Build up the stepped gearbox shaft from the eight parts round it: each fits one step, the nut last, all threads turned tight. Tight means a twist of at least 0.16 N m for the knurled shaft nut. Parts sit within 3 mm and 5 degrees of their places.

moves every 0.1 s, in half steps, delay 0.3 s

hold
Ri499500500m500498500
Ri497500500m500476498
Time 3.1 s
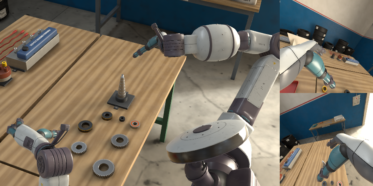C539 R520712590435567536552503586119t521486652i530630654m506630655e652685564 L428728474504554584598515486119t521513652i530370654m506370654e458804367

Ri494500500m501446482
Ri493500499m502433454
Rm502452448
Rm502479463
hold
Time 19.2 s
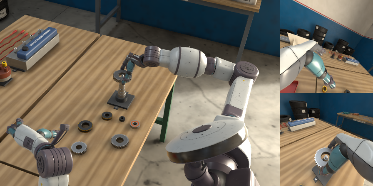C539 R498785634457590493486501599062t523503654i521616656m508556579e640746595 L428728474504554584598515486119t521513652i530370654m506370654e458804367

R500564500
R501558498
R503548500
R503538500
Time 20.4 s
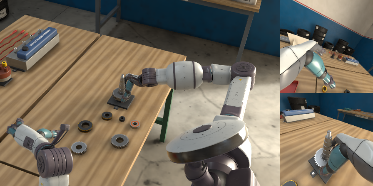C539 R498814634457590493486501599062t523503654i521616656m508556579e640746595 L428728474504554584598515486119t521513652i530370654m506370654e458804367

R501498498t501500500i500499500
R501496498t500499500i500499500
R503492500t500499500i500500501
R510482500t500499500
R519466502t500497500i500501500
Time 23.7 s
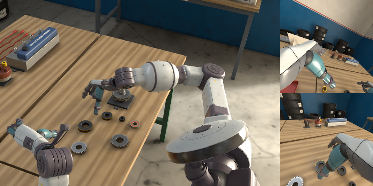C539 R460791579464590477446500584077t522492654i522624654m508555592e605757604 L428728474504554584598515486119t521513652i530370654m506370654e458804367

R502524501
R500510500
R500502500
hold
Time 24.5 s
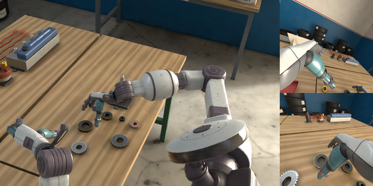C539 R460808580464590475443500582077t522492654i522624654m508555592e607759604 L428728474504554584598515486119t521513652i530370654m506370654e458804367

R500502503
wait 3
R488516493t500502500i500495501
R476536489t500505500i500491501
R471554489t500508499i500488500
R477560491t500510500i500491500e476516502
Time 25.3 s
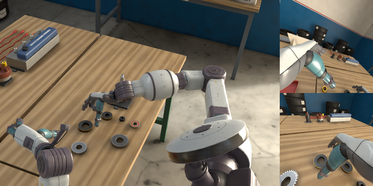C539 R460809580464590475443500582077t522492654i522624654m508555592e608759604 L428728474504554584598515486119t521513652i530370654m506370654e458804367

R488552493t500508500i500498500
R496534499t500504500i500498500
R500518500i500498500
Rt500510500i501487500m500500498
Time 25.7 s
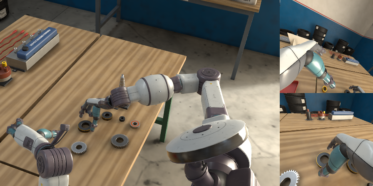C539 R455819578465590475442500582062t522501653i522612655m508555592e602763604 L428728474504554584598515486119t521513652i530370654m506370654e458804367

Rt500522499i502477499m500499496
Rt498501500i499503500m500500501
hold
R500506500t497494499i499511499
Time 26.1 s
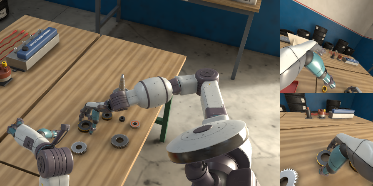C539 R455823578464590475442500582056t523505653i522608655m508555592e601764604 L428728474504554584598515486119t521513652i530370654m506370654e458804367

Rt497497499i499504499
R501504498500498500500t498499500i500497500
R500502500500496500500i500494500
R500502500502496501500
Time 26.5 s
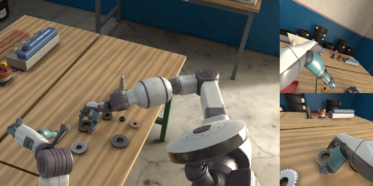C539 R455823578464590475443500582054t523508653i521610655m508554593e601764604 L428728474504554584598515486119t521513652i530370654m506370654e458804367

Ri500495500
Ri500494500
Ri500494500
Ri500495500
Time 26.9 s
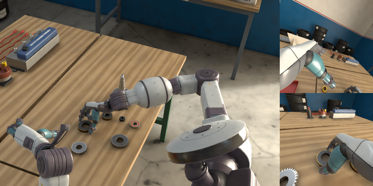C539 R455823577465590474441500581053t523507653i521606654m508555593e601764604 L428728474504554584598515486119t521513652i530370654m506370654e458804367

Rt499509500i501491500m500500499
Rt500524499i503478498m500500496
Rt501537495i505467493
Rt501538495i505466493m500500496
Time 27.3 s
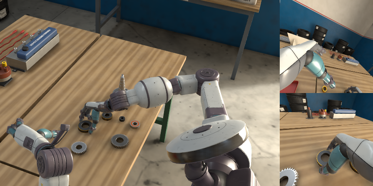C539 R455823578465590474441500581051t523507654i521602654m508555593e601764604 L428728474504554584598515486119t521513652i530370654m506370654e458804367

Rt501540493i505464491m500500496
Rm500500496
Rm500500496
Rm500500496
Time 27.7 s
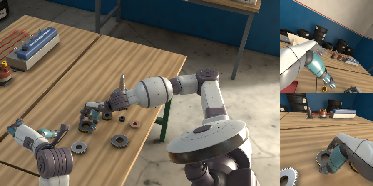C539 R455823577465590474441500581046t524510654i522598655m508555589e601764604 L428728474504554584598515486119t521513652i530370654m506370654e458804367

hold
Ri504464492m500500496
hold
R500488500
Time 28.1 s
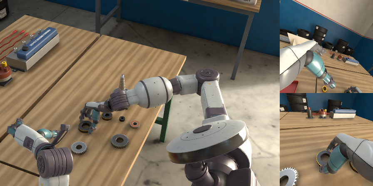C539 R455823577465590474441500581046t524510653i522598654m508555584e601764604 L428728474504554584598515486119t521513652i530370654m506370654e458804367

R500468500m500501498
R500436500500502500500
R502406501500506500500
R506390505502510501500
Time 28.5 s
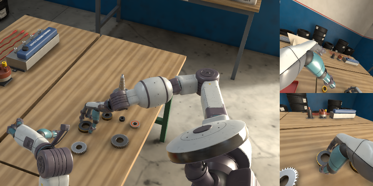C539 R455822577465590474441500581046t523511653i521599655m508555580e601764604 L428728474504554584598515486119t521513652i530370654m506370654e458804367

R512386511500514500500
R524394528500518500500
R537404545500518500500
R552422561500518500500
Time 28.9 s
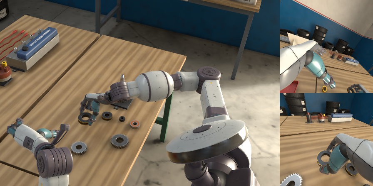C539 R455806578463590475444500583046t522511653i521599655m508556578e602761604 L428728474504554584598515486119t521513652i530370654m506370654e458804367

R561440572500518500500
R568454580500520500500
R568462583501520498500
R568466586501520498500
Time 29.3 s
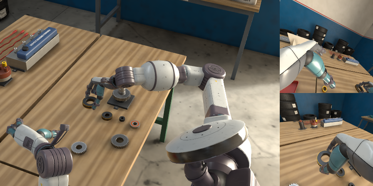C539 R462787587460590480455500589046t522511653i521599655m508556578e607756604 L428728474504554584598515486119t521513652i530370654m506370654e458804367

R568468586498520499500
R568468586500520500500e559480484
R570472584500518500500t504539494e558488483
R568480583500516500500e552484481
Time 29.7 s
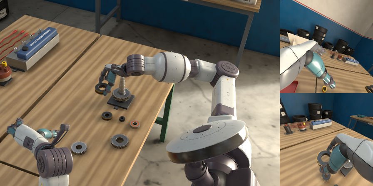C539 R476779604458590486468500595046t522511653i521599655m508556578e621750601 L428728474504554584598515486119t521513652i530370654m506370654e458804367

R566490579501514498500e549484481
R552500564501510498500
R535504543502506501500
R519508524
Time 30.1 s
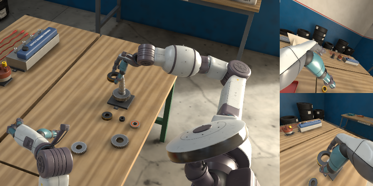C539 R489773622457590491481500598046t523511653i521599655m508556578e633746598 L428728474504554584598515486119t521513652i530370654m506370654e458804367

R509504512500502500500
hold
hold
hold
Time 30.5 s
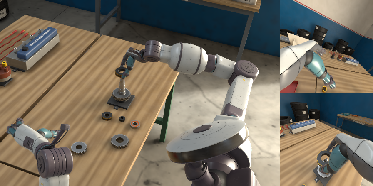C539 R497775633456590494486500599046t523511653i521599655m508556578e640744595 L428728474504554584598515486119t521513652i530370654m506370654e458804367

R502510504
R503524510
R502542507
R500552503
R500566500
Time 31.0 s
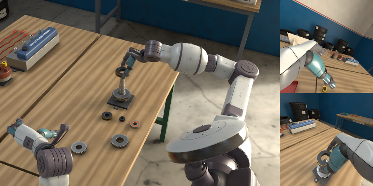C539 R498776634457590494486500599046t523511654i521599655m508556578e640744595 L428728474504554584598515486119t521513652i530370654m506370654e458804367

R500574500
R501576498
R501572498
R501560498
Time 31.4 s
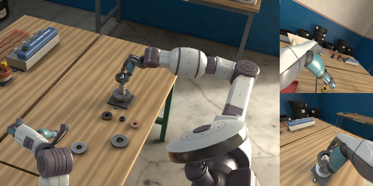C539 R498787635457590494486500599046t523511654i521599655m508556578e641743594 L428728474504554584598515486119t521513652i530370654m506370654e458804367

R500548500
R500534500e499508502
R501524498
R501510498
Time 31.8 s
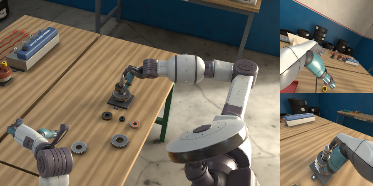C539 R498803635457590494486500599046t523511654i521599655m508556578e640743594 L428728474504554584598515486119t521513652i530370654m506370654e458804367

R501502498
hold
hold
Rt502529496i504472495
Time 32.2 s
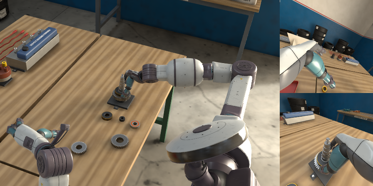C539 R498808635457590494486500599046t523511654i521599655m508556578e640744595 L428728474504554584598515486119t521513652i530370654m506370654e458804367

Rt501510500i501490500
R501496498t500499500i500501500
R503492500
R509480502t500499500
R519466502i501500500
R530442503500498500500t500497500i500502500
R539422504500494500500t500495500i500508500m500499505
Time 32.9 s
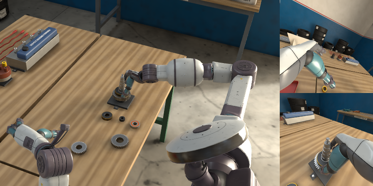C539 R498808635457590494486500599049t523509653i521601655m508556578e640744595 L428728474504554584598515486119t521513652i530370654m506370654e458804367

R544408508500484500500t499494500i500510500m500498509e550482473
R547404507500474500500t499492500i500511500m500498509e553484469
R548402506500468500500i500508500m500500508e551486468
R548404496498466499500t499498500i500505500m500501506e544488471
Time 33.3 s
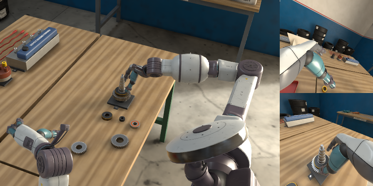C539 R504797635457590493485500599053t523506654i521604655m508555579e646740592 L428728474504554584598515486119t521513652i530370654m506370654e458804367

R535424466498464499500e539494474
R522452437500462500500e534500478
R501496418500462500500m500500501
R484526414497462500500
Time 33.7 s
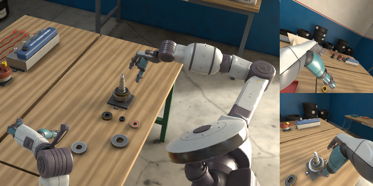C539 R513777636459590485465500594066t522499654i521615655m508554591e657737585 L428728474504554584598515486119t521513652i530370654m506370654e458804367

R476546415497462500500
R475550417497462500500
R475550417498462499500e490518510
R473548415500462500500e482520514
